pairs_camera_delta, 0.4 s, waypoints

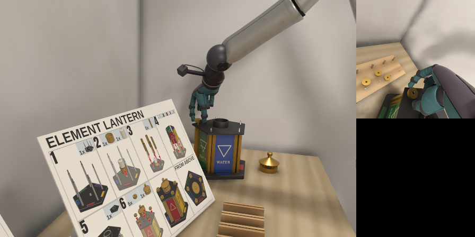R 69 0 1104, -3 97 26, -25 -26 93, 9, tips 2 30 124, 29 63 125, 7 45 69, -10 42 62, -22 41 56. Base. Camera 1255, 3 -96 -26

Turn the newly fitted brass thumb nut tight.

position x=+0 y=+0 z=+0 grip=-9 thumb thumb_x=+9 thumb_y=+11 thumb_z=+0 index index_x=-6 index_y=-12 index_z=-2 middle middle_x=+0 middle_y=+0 middle_z=+0 ring ring_x=+0 ring_y=+0 ring_z=+0 little little_x=+1 little_y=+0 little_z=-1 | base forward=+0 left=+0 turn_left=+0.0
